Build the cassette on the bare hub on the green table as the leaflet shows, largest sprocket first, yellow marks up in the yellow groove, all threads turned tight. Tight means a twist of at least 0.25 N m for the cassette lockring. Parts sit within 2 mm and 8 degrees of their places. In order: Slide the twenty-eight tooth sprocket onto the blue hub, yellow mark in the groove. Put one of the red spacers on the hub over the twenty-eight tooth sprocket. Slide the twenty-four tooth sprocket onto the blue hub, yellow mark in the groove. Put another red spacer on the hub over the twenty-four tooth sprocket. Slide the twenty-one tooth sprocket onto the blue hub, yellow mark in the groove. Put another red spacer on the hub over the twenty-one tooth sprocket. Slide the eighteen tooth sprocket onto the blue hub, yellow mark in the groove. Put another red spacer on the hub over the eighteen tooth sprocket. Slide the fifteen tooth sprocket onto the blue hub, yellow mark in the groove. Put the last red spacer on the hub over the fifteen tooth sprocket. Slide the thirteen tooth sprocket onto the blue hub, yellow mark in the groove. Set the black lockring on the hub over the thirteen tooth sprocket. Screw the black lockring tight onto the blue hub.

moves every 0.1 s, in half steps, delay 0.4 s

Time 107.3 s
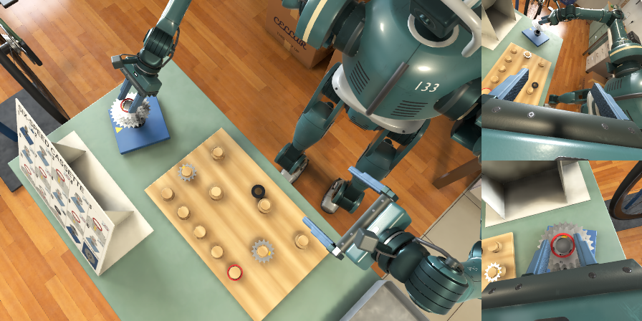C572 R422736367448573456435500576042e490671452 L538662287452552571567470568110e622681256

hold
R500502500
R500500500498500500500
hold
R500500500
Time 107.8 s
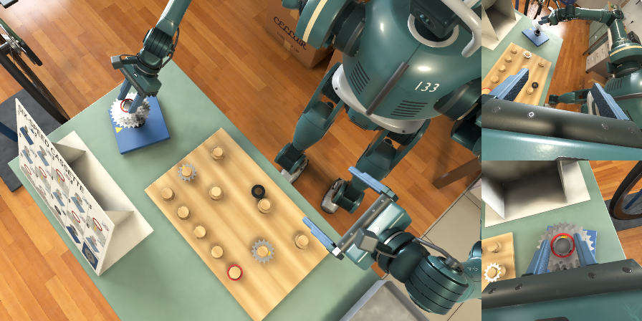C572 R422737367448573456435500576042e489671451 L538662287452552571567470568110e622681256

hold
hold
R500506500
R500510500
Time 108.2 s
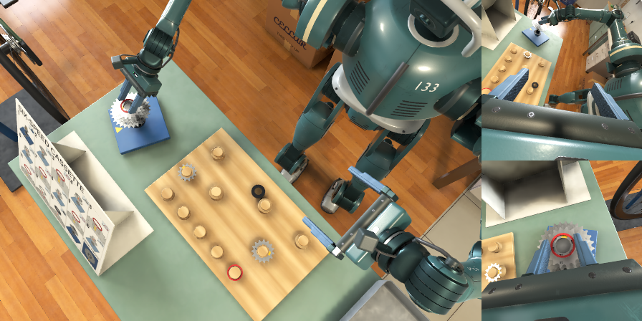C572 R422737367448573456435500576042e489671451 L538662287452552571567470568110e622681256

R500510500
R500506500500500500512
hold
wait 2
R500500500
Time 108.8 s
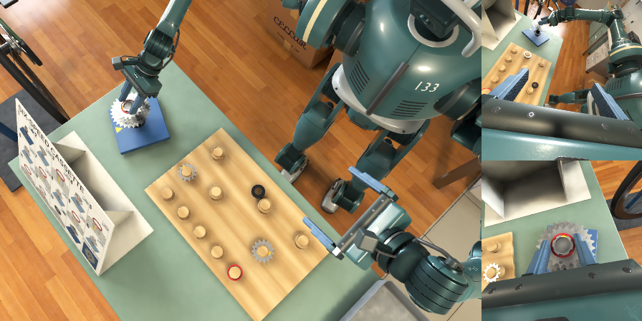C572 R422738367448573456436500576042e489672451 L538662287452552571567470568110e622681256

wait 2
R505482495500496500500
R513466486500492500500
R533470462500482500500
R555488436500474500525
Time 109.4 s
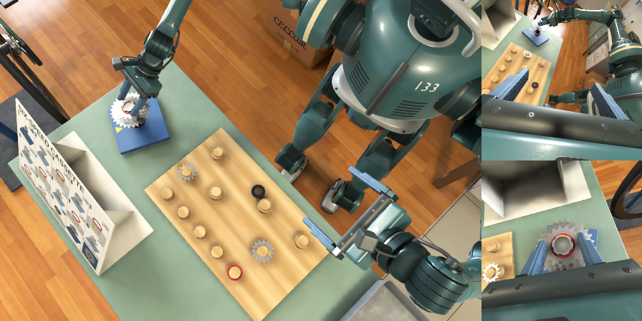C572 R422739367448573456436501576054e489672451 L538662287452552571567470568110e622681256

R570502423500468500500
R575506418500466498500
R575508418500466498500
R575508416500466500500
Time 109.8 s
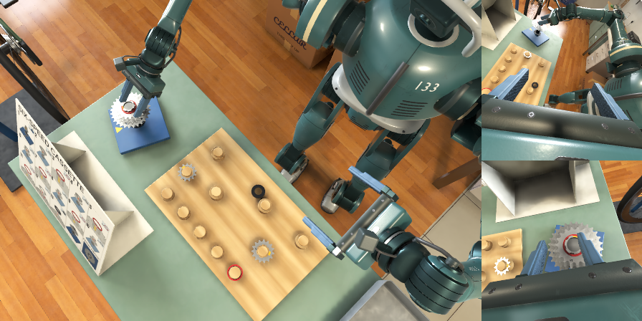C572 R427733362452573451428500570054e490671452 L538662287452552571567470568110e622681256

R577508416500466500500
R577508416500466498500
R575510418500466498500e473536453
R575510418500466500500e475536447
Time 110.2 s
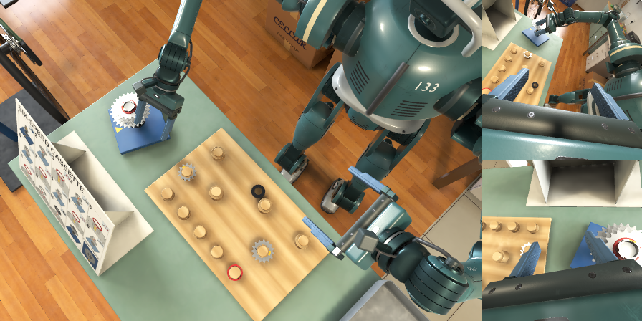C572 R444734345466573441414500550079e487675448 L538662287452552571567470568110e622681256

R575510418500466500500
R577514420500466498500
R575512420500466498500
R575514420500466498500
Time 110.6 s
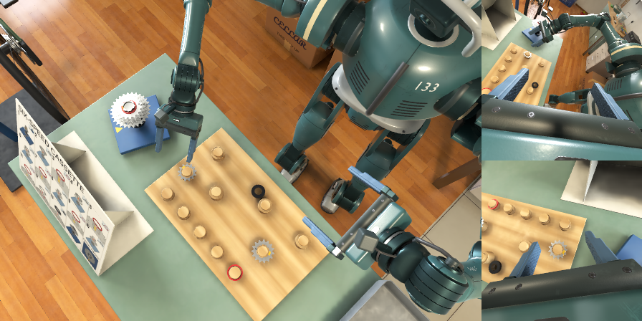C572 R460736328482573435404500527079e482683440 L538662287452552571567470568110e622681256

R577514420500466500500
R577514420500468500500
R575516420500468500500e494528413
R574518422500466498500
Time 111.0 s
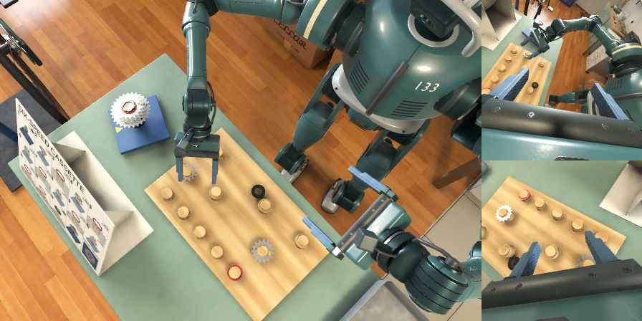C572 R477738311499574433400500502079e477692426 L538662287452552571567470568110e622681256

R574518424500466498500
R574520424500466500500
R574522424500468500500
R571526425500468500500
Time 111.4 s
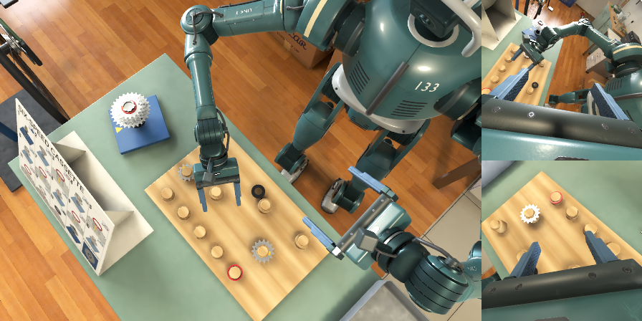C572 R494741295515574434403500477079e475700409 L538662287452552571567470568110e622681256

R563530434498470500500
R553532446500474500500
R536532465500482500500
R521528478500488500500
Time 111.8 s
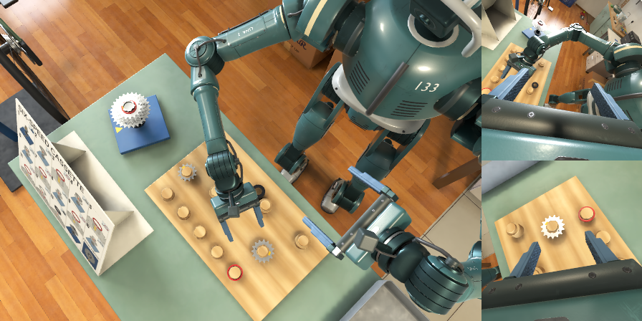C572 R510745279531574441411500454079e478706389 L538662287452552571567470568110e622681256

R508518491500494500500
hold
hold
hold
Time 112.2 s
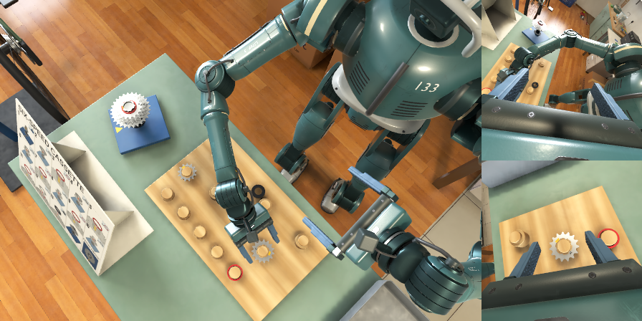C572 R520752269541574447421500439079e485710374 L538662287452552571567470568110e622681256

R500514502
R502528502500498500500
R502530502
R502524500
R500516500
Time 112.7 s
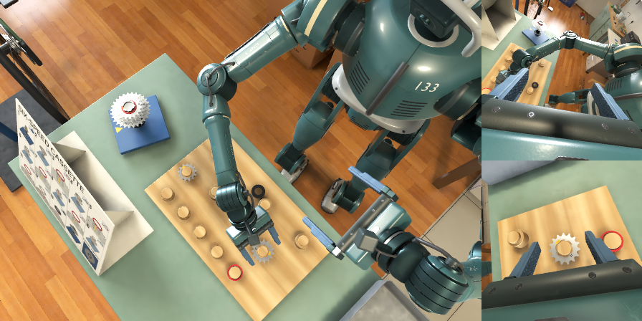C572 R521753268542574448422500437079e486711372 L538662287452552571567470568110e622681256

R500512500
R500506500
R500504500
hold
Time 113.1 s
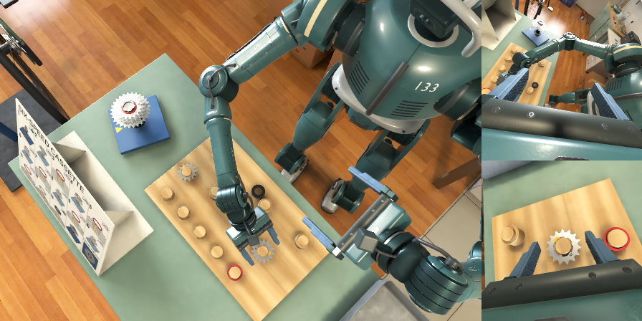C572 R521759268543574448423500437079e487713372 L538662287452552571567470568110e622681256

R500500500500500500471
hold
hold
hold
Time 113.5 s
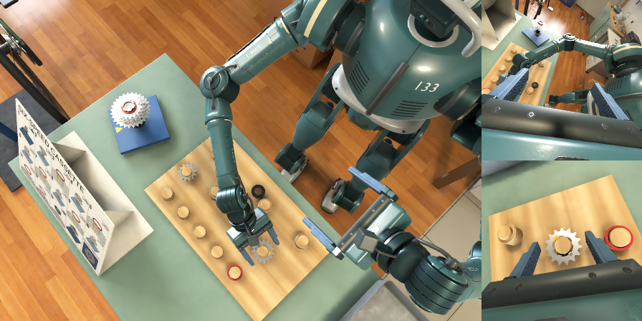C572 R521760268543574448423500437079e488714372 L538662287452552571567470568110e622681256

hold
hold
hold
hold
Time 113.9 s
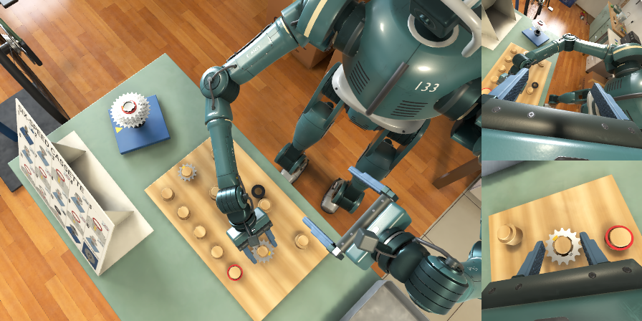C572 R521760268543574448423500437061e488714372 L538662287452552571567470568110e622681256

R500480500500502500500
R498458502500506500500
R490444508500516500500
R480440516500528500500
R467444530500536500500
R458454542500538500500
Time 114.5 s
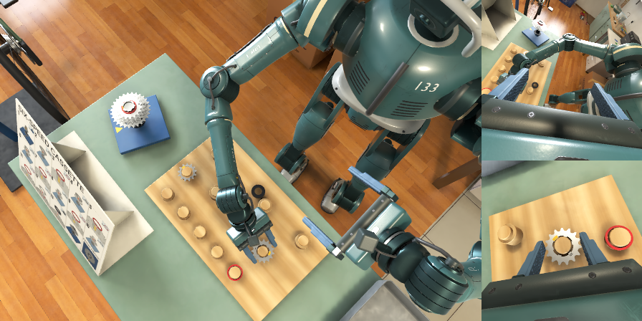C572 R521757268542574447422500438061e486712373 L538662287452552571567470568110e622681256

R450464551500538500500
R448470552500538500500
R447476554500538498500
R447480556502538498500
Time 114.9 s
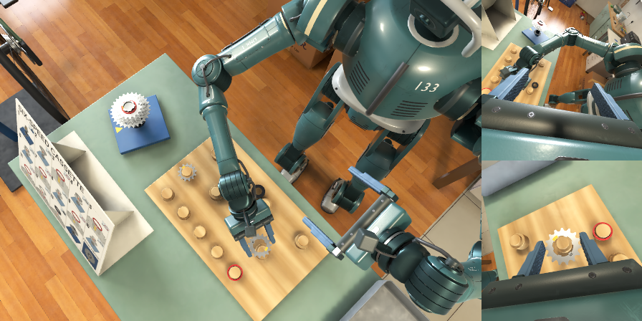C572 R517747272532574441412500453061e482708379 L538662287452552571567470568110e622681256

R445482556502538500500
R445482556502538500500
R445484556500538500500
R445486558502538500500e495478552
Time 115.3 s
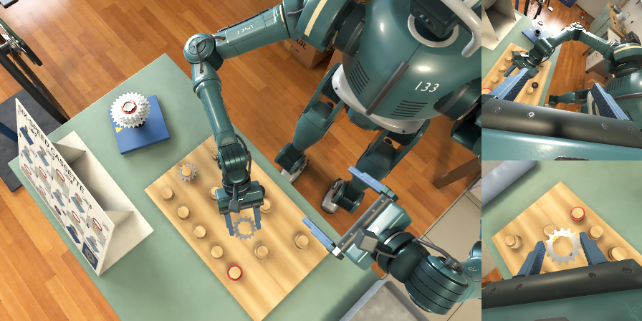C572 R504740284512574434401501483061e477704396 L538662287452552571567470568110e622681256

R445488558502538500500
R445486558500538500500
R447490558500538500500
R445490558502538500500
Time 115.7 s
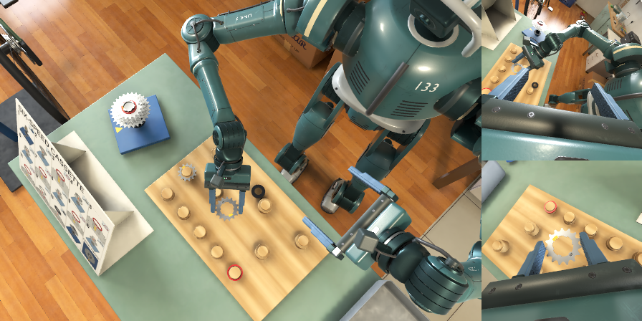C572 R493737295496574433400501508061e476702405 L538662287452552571567470568110e622681256

R445490558502538500500
R444490560500538500500
R444492560500538500500
R444494560502538500500
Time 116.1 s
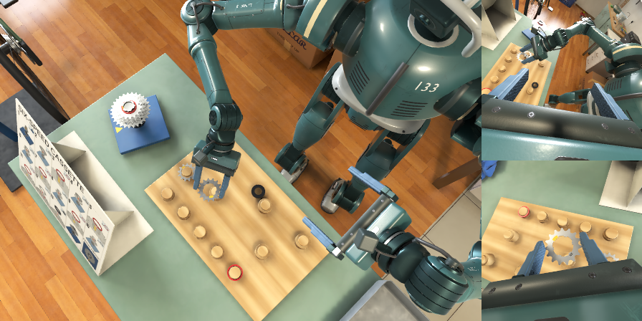C572 R480734308475575438408501538061e476697417 L538662287452552571567470568110e622681256

R446494560502538500500
R446492560500538500500
R446494560500538500500
R444496560500538500500
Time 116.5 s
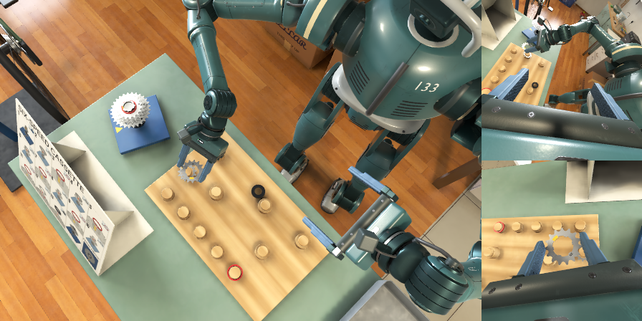C572 R469732319461575446420502560061e476694423 L538662287452552571567470568110e622681256

R444496560500538500500
R444496560500540500500
R446496562500540500500
R446498562500538500500
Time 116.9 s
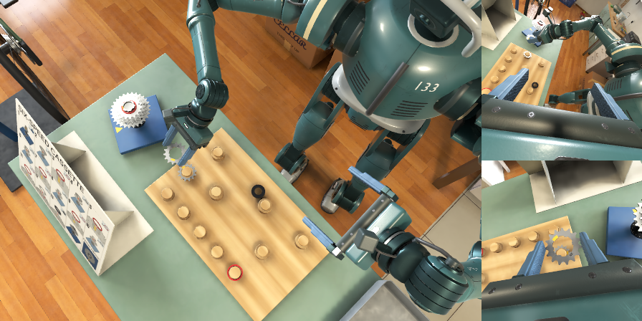C572 R457731331448575460440502580061e478691429 L538662287452552571567470568110e622681256

R446498560502538500500
R446500560502538500500
R448500560500538500500e501490504
R448502562500538500500e501492504
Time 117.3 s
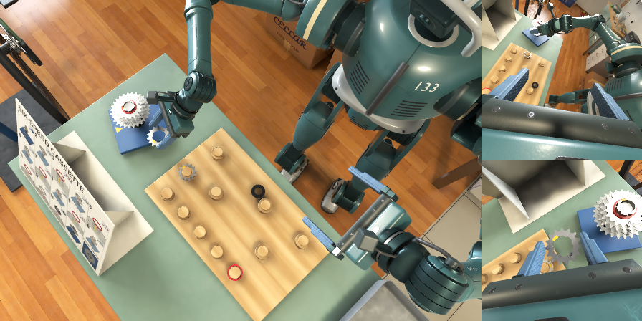C572 R445731344439576476465502594061e479688433 L538662287452552571567470568110e622681256

R448506560500538500500e498496498
R451510555500536500500
R464514541500528502500
R478518526500518502500
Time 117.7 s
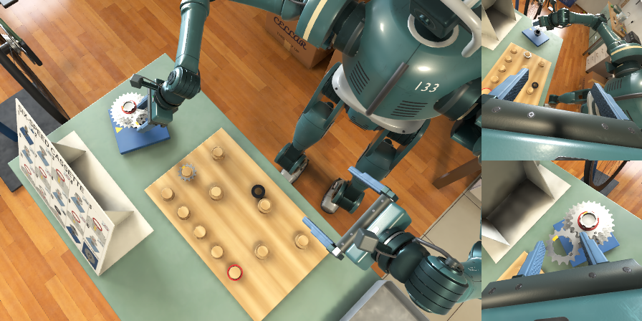C572 R433731356435576494493502600061e479687435 L538662287452552571567470568110e622681256

R491514512
R497506503500502500500
R500500500
hold
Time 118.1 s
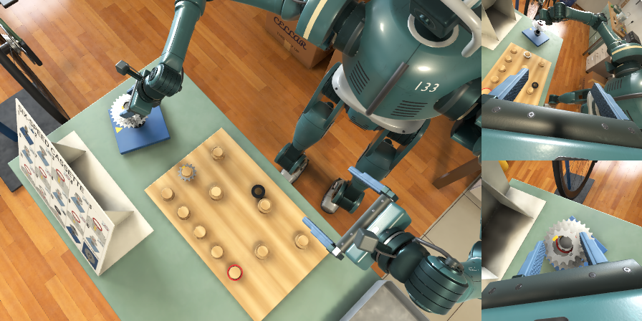C572 R422733367436576510518502598061e479687434 L538662287452552571567470568110e622681256

hold
hold
R500502500
R500504498
R498506500
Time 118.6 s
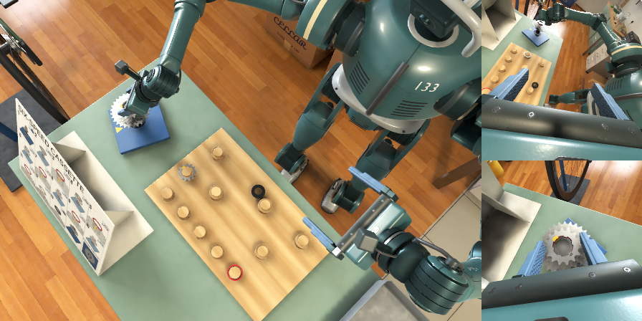C572 R421735369436576512522502598061e479687434 L538662287452552571567470568110e622681256

R498506500
hold
hold
R500500498
R500502498
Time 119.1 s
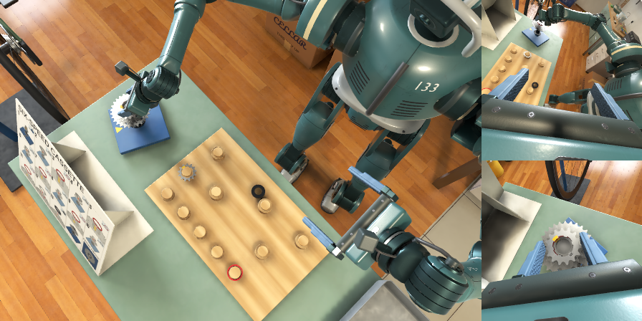C572 R421736368436576512522502598061e479687434 L538662287452552571567470568110e622681256

hold
R502502500
hold
R502500502
hold
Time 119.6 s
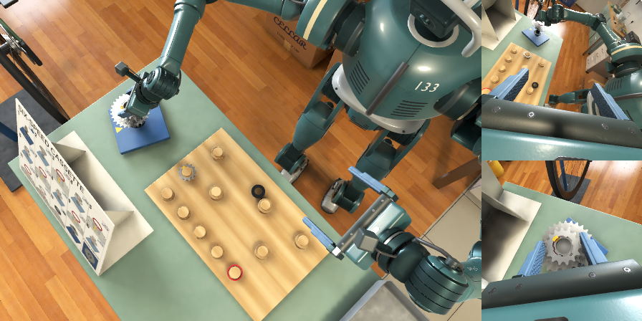C572 R421736368436576512522502598061e479688434 L538662287452552571567470568110e622681256

R500502502
R498502500
hold
hold
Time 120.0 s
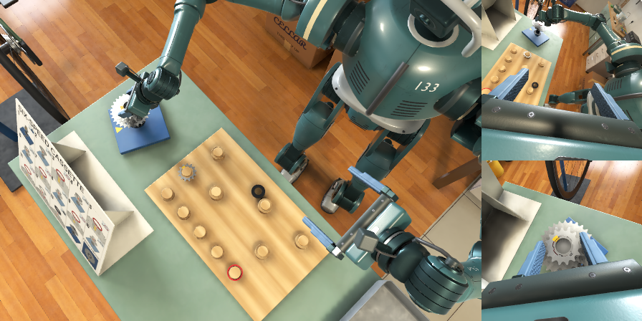C572 R421736368436576512522502598061e479688434 L538662287452552571567470568110e622681256

hold
hold
hold
R502502500
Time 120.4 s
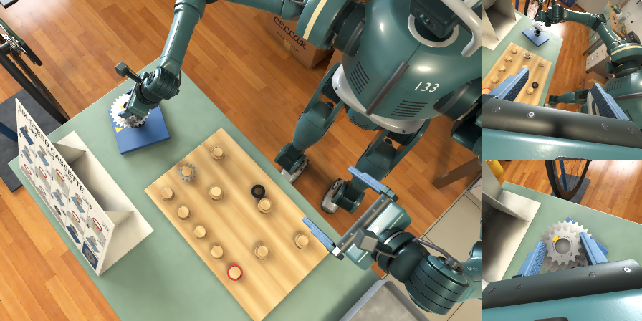C572 R421737368436576512522502598061e479688434 L538662287452552571567470568110e622681256

R502504500
R500506500
R500506500500500500512
hold
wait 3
